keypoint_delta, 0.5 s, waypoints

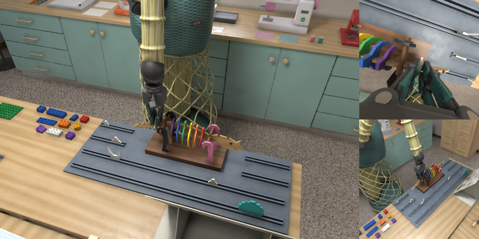R -98 780 900, -1 100 0, -95 -1 31, 10. Base. Camera 935, 0 66 75, 100 1 0

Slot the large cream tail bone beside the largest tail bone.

R488455500502500503500501497
